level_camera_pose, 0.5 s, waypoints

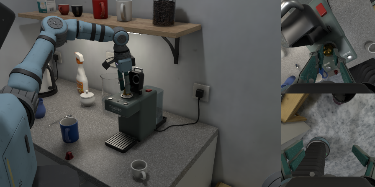R 232 549 311, 0 100 0, 16 0 -99, 120. L -63 433 1031, 8 99 15, 35 11 -93, 25. Camera 698, 0 41 91, 100 1 0
R558637328500600500516500401120 L484608508508599515535511407025

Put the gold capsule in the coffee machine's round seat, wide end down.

L484610508508598516535512407023
